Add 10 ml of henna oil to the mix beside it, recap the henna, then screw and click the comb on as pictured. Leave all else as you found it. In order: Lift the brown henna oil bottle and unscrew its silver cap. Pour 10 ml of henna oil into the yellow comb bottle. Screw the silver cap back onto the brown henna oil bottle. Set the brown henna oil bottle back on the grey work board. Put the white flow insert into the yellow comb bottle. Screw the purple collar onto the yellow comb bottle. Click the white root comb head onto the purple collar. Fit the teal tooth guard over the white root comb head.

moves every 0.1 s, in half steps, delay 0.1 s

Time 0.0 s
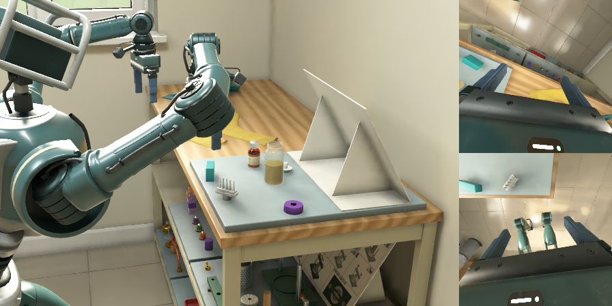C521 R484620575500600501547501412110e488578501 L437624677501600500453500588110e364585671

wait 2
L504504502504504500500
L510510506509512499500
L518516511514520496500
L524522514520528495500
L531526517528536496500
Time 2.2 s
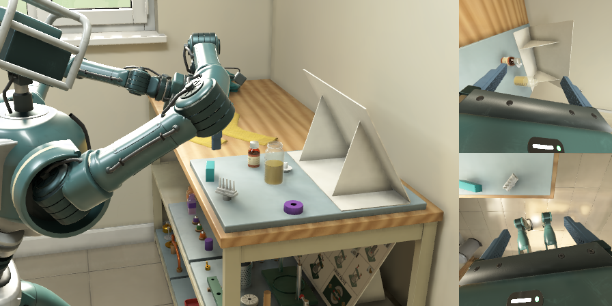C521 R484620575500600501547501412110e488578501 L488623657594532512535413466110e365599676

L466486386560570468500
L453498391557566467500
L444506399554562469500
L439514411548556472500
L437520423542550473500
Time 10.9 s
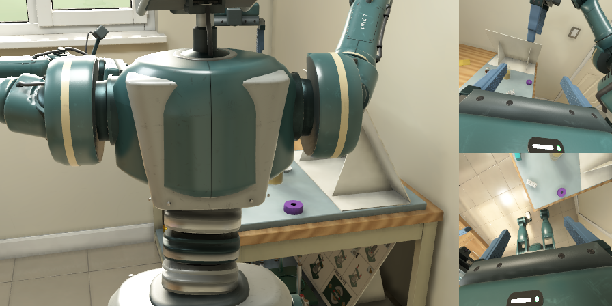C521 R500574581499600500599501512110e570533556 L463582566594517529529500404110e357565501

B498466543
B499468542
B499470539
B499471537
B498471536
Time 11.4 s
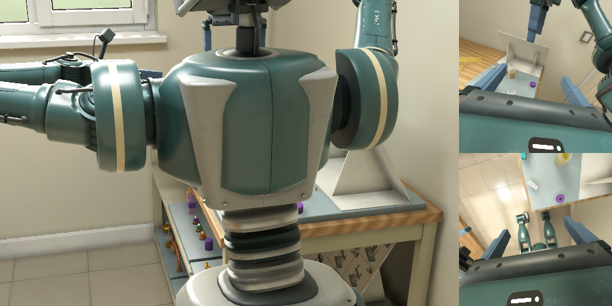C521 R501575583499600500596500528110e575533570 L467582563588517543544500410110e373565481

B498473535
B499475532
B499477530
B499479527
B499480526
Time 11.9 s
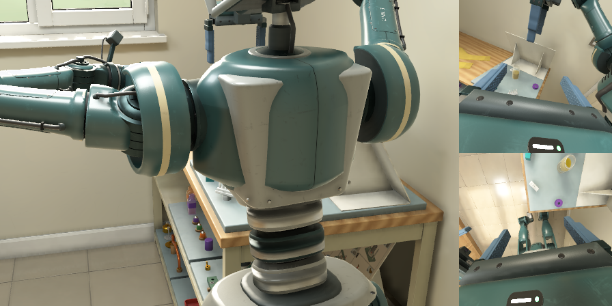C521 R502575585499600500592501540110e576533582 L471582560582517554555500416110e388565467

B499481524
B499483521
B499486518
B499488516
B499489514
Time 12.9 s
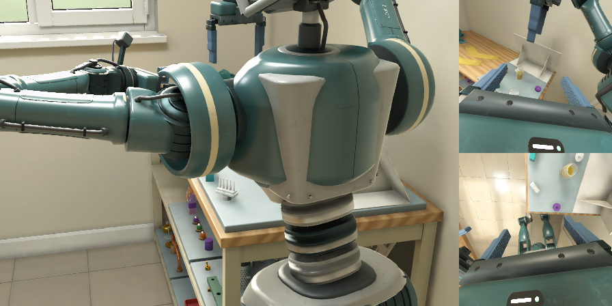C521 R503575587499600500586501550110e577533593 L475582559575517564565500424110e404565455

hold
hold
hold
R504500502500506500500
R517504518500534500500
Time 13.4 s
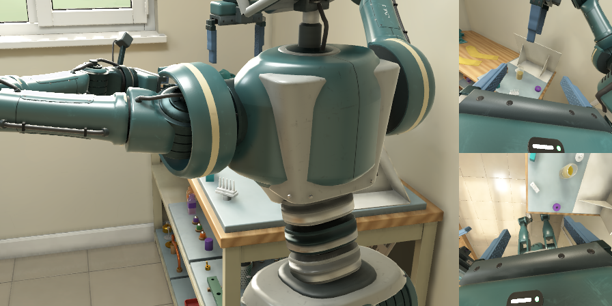C521 R503575587499600500587501550110e577533593 L475582559575517564565500424110e405565455

R533508537500564500500
R540508546500580500500e542496497
R541508548500584500500e543494494
R542508545500584500500e541498495
R542510545500586500500e538500494
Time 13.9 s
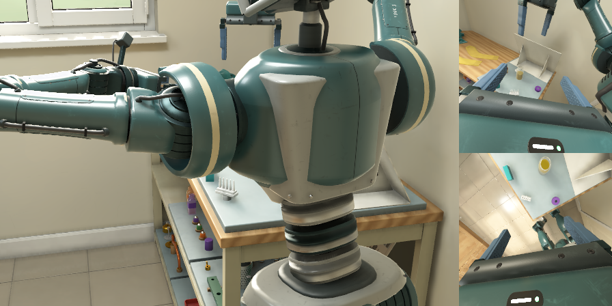C521 R512576597499600500599501488110e585532593 L475582559575517564565500424110e405565455

R543510547500586500500e535500493
R541508548502586499500e534500494
R541508548502586499500e529500495
R541510548500584500500e527500494
R543510547500584500500
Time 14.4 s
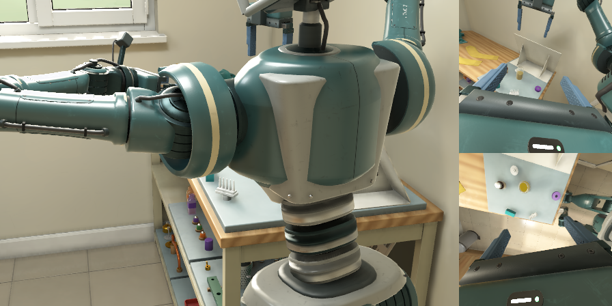C521 R522579609499600500565501424110e595533591 L475582559575517564565500424110e405565455

R542508545500586500500
R542508545501586497500
R541510548501584497500e517498493
R541510548502584499500
R542508545500586500500e520516502
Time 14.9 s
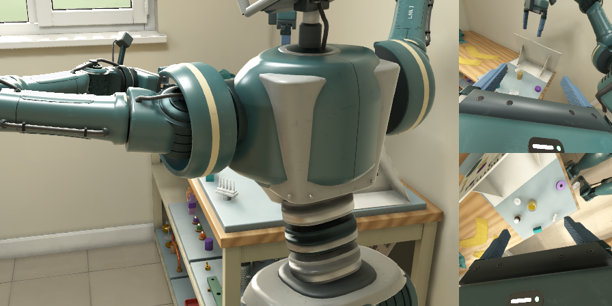C521 R535582623500600500482500402110e602533590 L475582559575517564565500424110e405565455

R542508545500586500500e517520506
R541510548502584499500e514514504
R540510546502584499500e513518506
R540510546502586499500
R543510547502586499500
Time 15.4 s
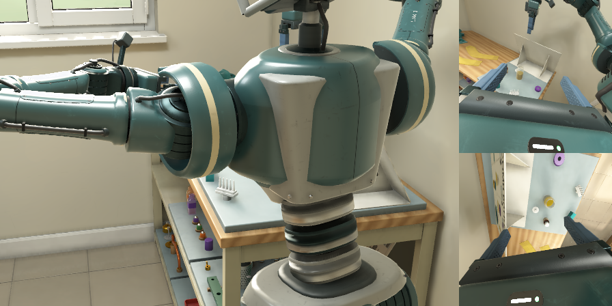C521 R546584635499600500416499446110e606538591 L475582559575517564565500424110e405565455

R543510547501586497500e507520508
R540508546500584500500e503520510
R541510548502584499500e500508504
R540510546502584499500e498514508
R540508546502584499500e496518509
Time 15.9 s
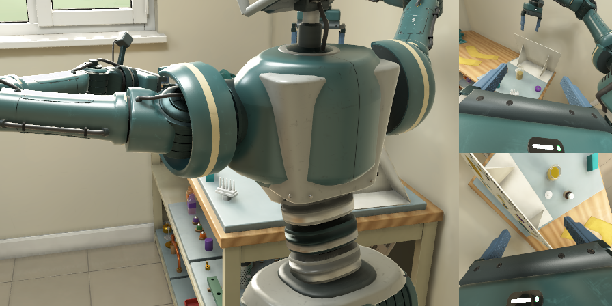C521 R558587648500600500403500524110e607541592 L475582559575517564565500424110e405565455

R542510545502584499500
R542508545502584499500
R539508544502582499500
R535508540502574499500e483512514
R520506523499544498500e488514511
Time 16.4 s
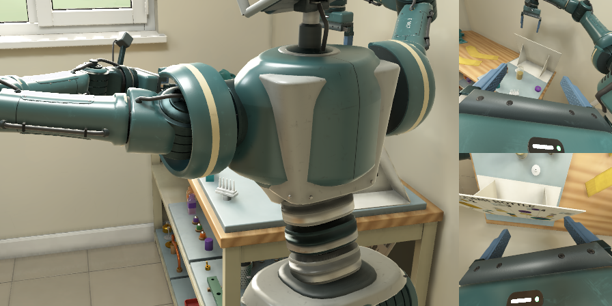C521 R569589661500600500449500586110e605545595 L475582559575517564565500424110e405565455

R507502508
hold
hold
hold
hold
B500502498
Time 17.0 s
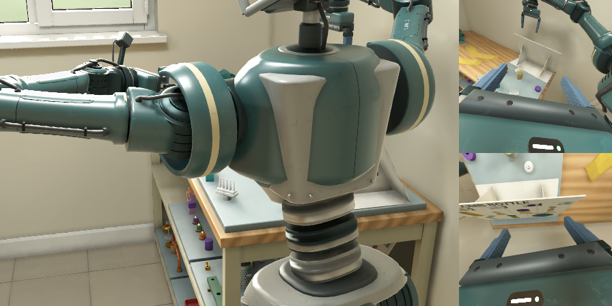C521 R571589663500600500460500592110e603547596 L475582559575517564565500424110e405565455

B501505495
B502508492
B502512488
B503515485
B503518482
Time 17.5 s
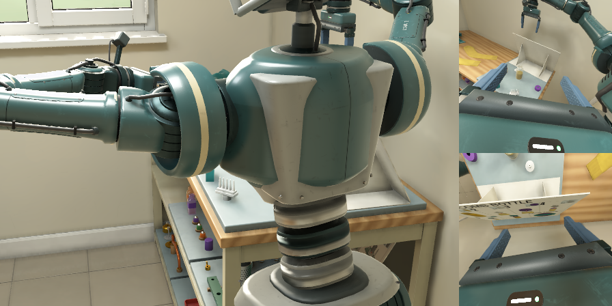C521 R572589660500600500463500593110e603547594 L473582559577517561562500422110e401565457

B504521479
B504524476
B505527473
B506529471
B506531469
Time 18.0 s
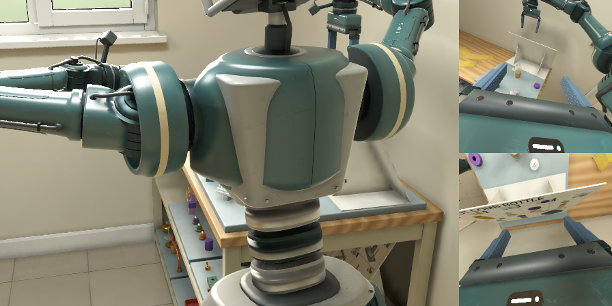C521 R575589652500600500472500596110e600547584 L467582560582517554555500416110e387565465

B506532467
B507534465
B508536463
B508537463
B508537462
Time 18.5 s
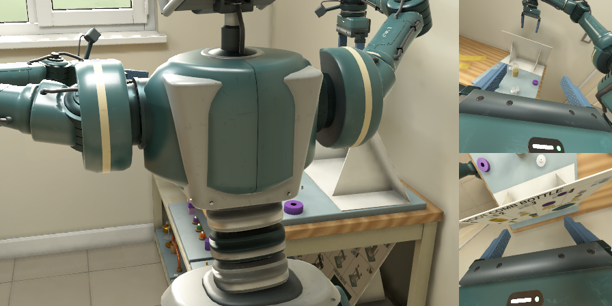C521 R578589640500600500485500599110e594547569 L459582563589517543543500410110e367565479

B508538461
B507538461
B507538462
B508538462
B508537463
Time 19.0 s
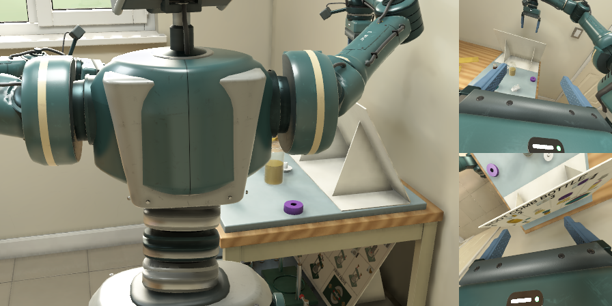C521 R580589626500600500499500600110e584547553 L450582568594517529530500404110e347565498

B508537463
B507535464
B506533466
B506531469
B506529471
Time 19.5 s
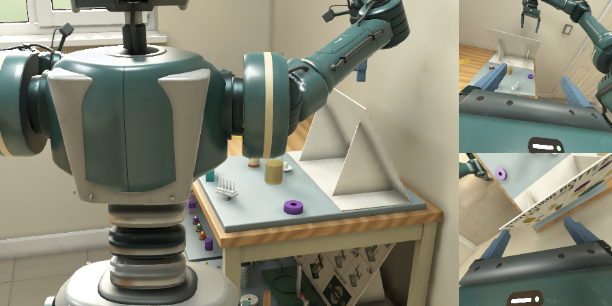C521 R579589614500600500512500599110e574547540 L443582573597517517517500402110e331565518

B505526473
B504524476
B504521479
B504518481
B503515484
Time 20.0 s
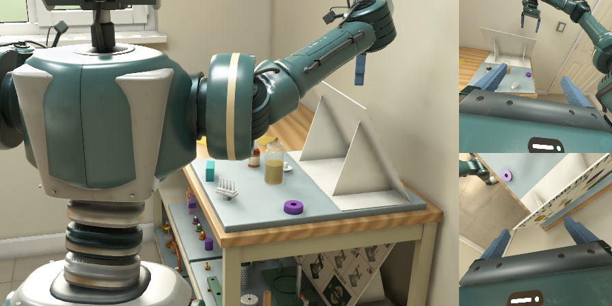C521 R577589604500600500522500598110e565547532 L438582577598517507507500400110e321565534

B502512488
B501509492
B501505495
hold
B502503496
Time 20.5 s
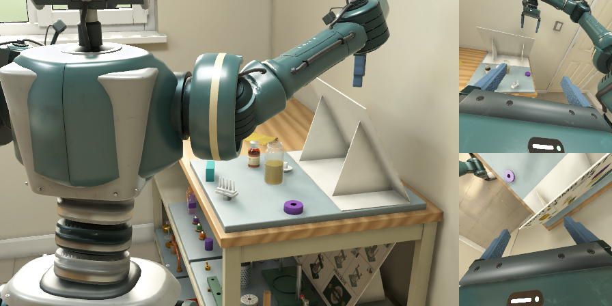C521 R577589601500600500526500597110e561547529 L436582579598517503503500400110e317565541

B506507491
B511511484
B515515478
B518519473
B522523468
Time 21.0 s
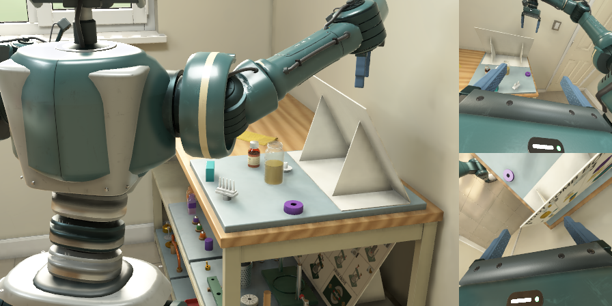C521 R578589599500600500531500595110e559547528 L437582585598517498498500400110e316565551

B525526463
B528529459
B531532455
B532533452
B534534450
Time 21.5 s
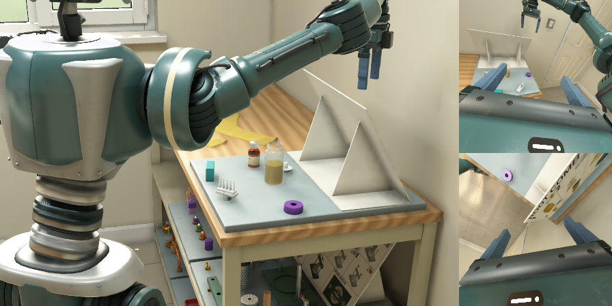C521 R581589595500600500543500590110e552547527 L439582600597517485484500401110e315565586

B535535449
B535535449
B535535448
B535535449
B534534451
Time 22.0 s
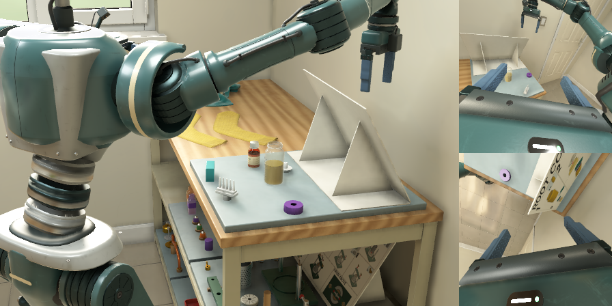C521 R585589587500600500562500579110e543547527 L447582623592517464464500407110e322564631

B532532454
B530530457
B527527460
B523524464
B520521469
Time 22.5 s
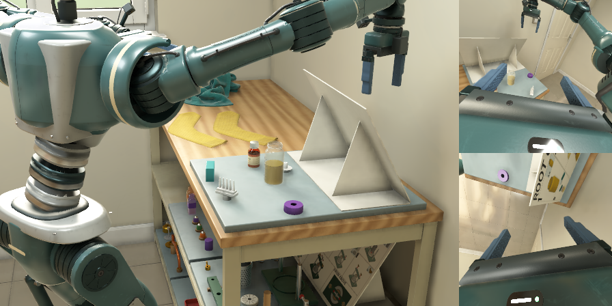C521 R586589582500600500574500567110e535547529 L457582639584517449448500414110e335565669

B517518475
B513514481
B509510486
B505505493
hold
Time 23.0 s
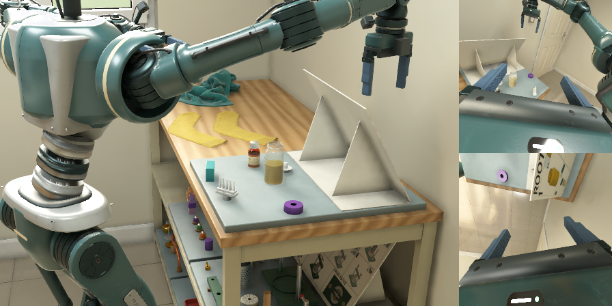C521 R587589579500600500579500561110e530547531 L462582646580517443442500418110e344565688

hold
hold
hold
hold
R481498523500500500495 L513526499499502498492
R459498549500500500487 L526554497498504497480
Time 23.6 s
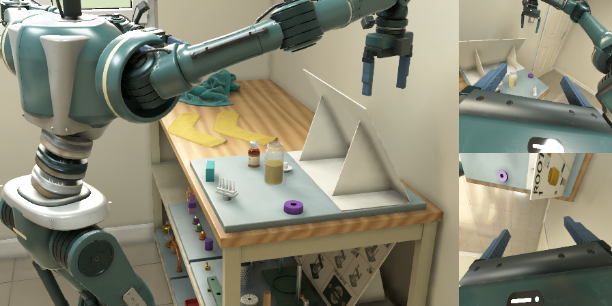C521 R587589578500600500579500561110e530547531 L462582646580517443442500419110e344565689

R445508569 L536576498494508494500
R434522578500500500488 L543588498493508492478
R431530580 L546594496494508494500
R430534582500500500493 L545596495494508494484e571564514
R432536581 L545596495494508494500
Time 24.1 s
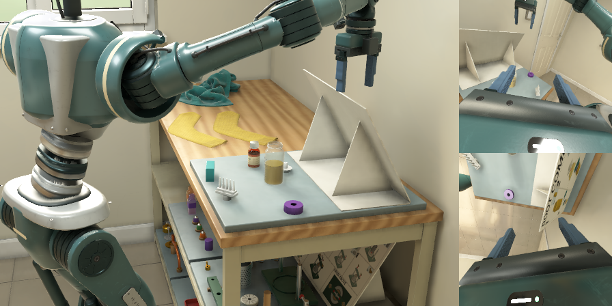C521 R573592594500600500579500561089e530545535 L471600646577511438437500422078e359578695

R432538581502500499492 L545596495496508493493
R432542579e494496550 L544594496496508493500
R432542579501500502492 L542588497494508494500
R432544579 L536574498495506496500
R434546578502500499493 L529558497498504497500e545538486
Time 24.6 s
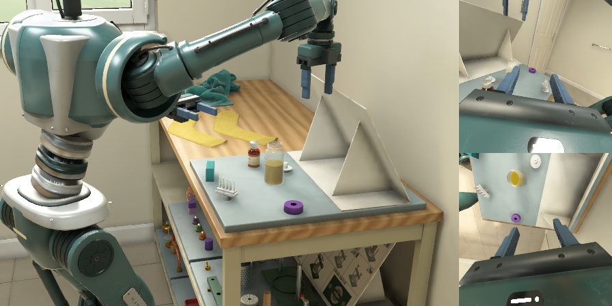C521 R552604619500600499579500561066e529545548 L484629644571502430430500429062e378597694

R434548578 L515532498499502498500e526518492
R435550575500498500492 Le508504498
R436556574 L500500500
R438558573
R440564572
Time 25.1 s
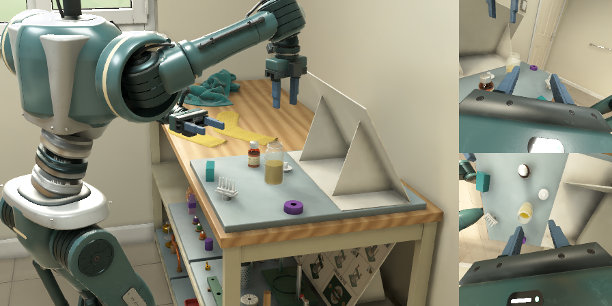C521 R535618640500600499579501561051e525549567 L488637644570500428428500430062e384602692

R442568568
R447574561
R456578551
R472576532
R487564514
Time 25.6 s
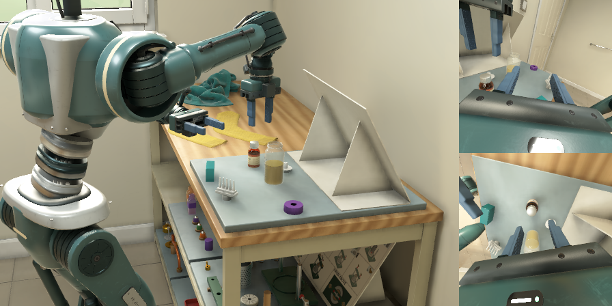C521 R521635656500600499579501561051e517561586 L488637644570500429429500430062e384602692

R496536505 L500500500
hold
R500500500
hold
hold
hold
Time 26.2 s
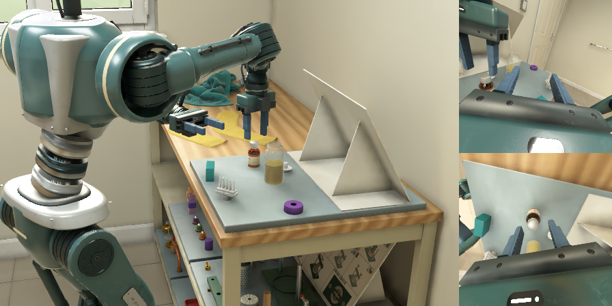C521 R518646660500600499579500561051e516567589 L488637644570500429429500430062e384602692

R497516495502500499500
R494534490
R495534491
R498526497
R499514498
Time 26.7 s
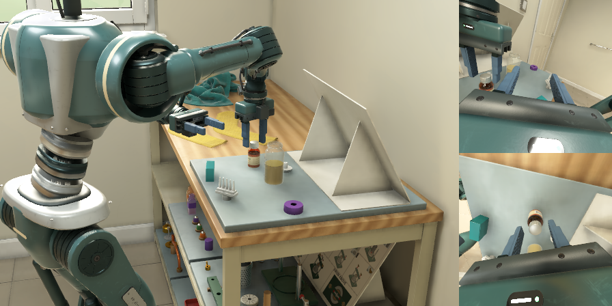C521 R517652658500600500579500561051e517569589 L488637644570500429429500430062e384602692

hold
hold
R500500500501500502466
hold
hold
hold
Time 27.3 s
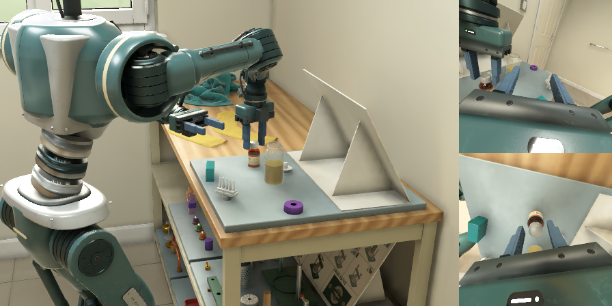C521 R517654658500600501579500561041e517570589 L488637644570500429429500430062e384602692

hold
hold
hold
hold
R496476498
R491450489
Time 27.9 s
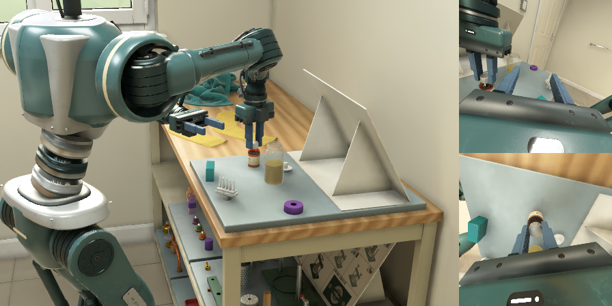C521 R517654658500600501579500561025e517570589 L488637644570500429429500430062e384602692

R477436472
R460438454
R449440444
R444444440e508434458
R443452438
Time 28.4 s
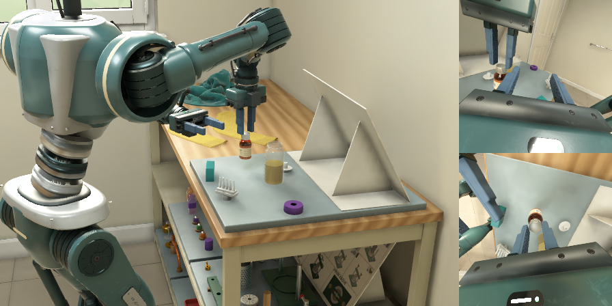C521 R509638649500600501579499561027e521556580 L488637644570500429429500430062e384602692

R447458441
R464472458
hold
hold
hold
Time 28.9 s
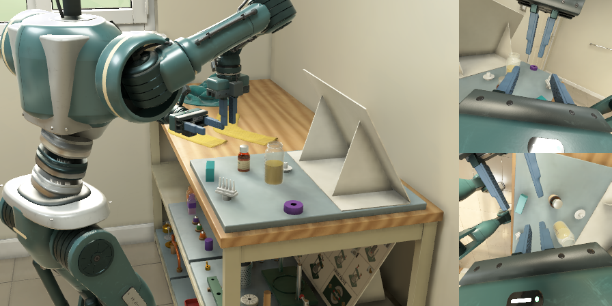C521 R498629637500600501579499561017e521545572 L488636644570500429429500430062e384602692

R500500500
R501502502500500500515 L498500501
R517512518 L484500509
R535526537500500500529 L470498515
R545540550 L477500511
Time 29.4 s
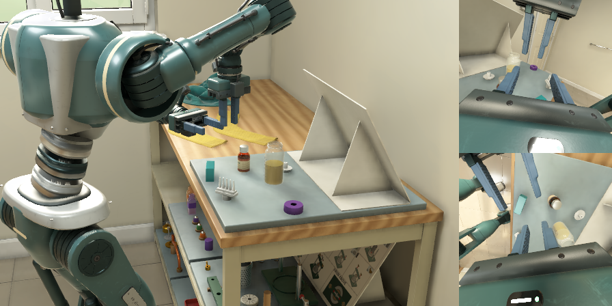C521 R500631638500600500579500561030e521546573 L487636644570500428428500430062e383602692

R545552550
R535560537 L500500500
R519560521
R508538509
hold
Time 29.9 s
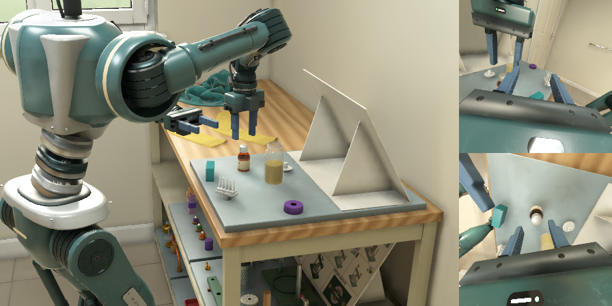C521 R509643649499600500579500561050e520559582 L484636646570500429429500430062e380601692

hold
hold
R500518500499500498500
R500536500
R500538500
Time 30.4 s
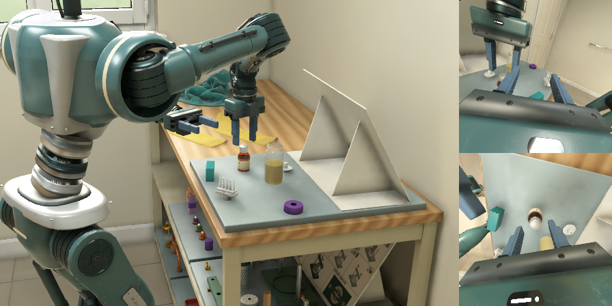C521 R510649650500600500579500561050e520561583 L484636646570500429429500430062e380601692

R500526500
R497514499
hold
hold
R500500500500500500467
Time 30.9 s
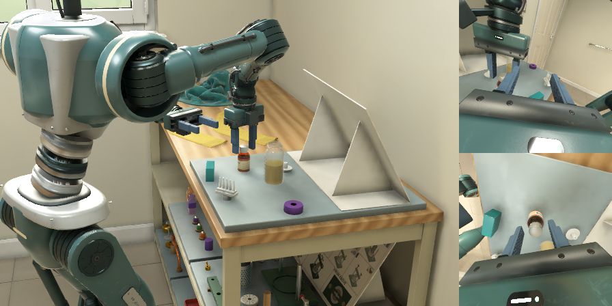C521 R510654650500600500579500561050e520564584 L484636646570500429429500430062e380601692

hold
hold
hold
hold
hold
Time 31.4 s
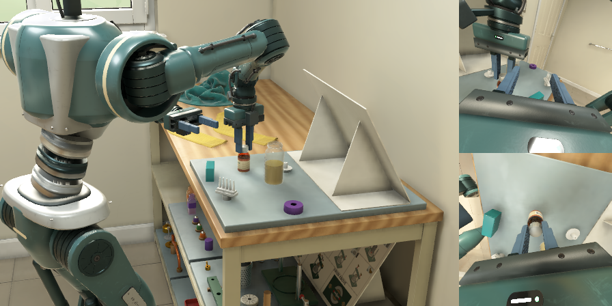C521 R510654650500600500579500561026e520564584 L484636646570500429429500430062e380601692

hold
R500498500500500500492
hold
hold
hold
hold
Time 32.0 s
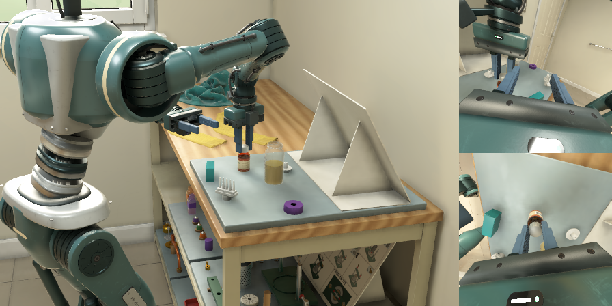C521 R510653650500600500579500561025e520564584 L484636646570500429429500430062e380601692

hold
R498474497 L514500488
R492446491 L524500474
R479430475 L520500479
R465426460
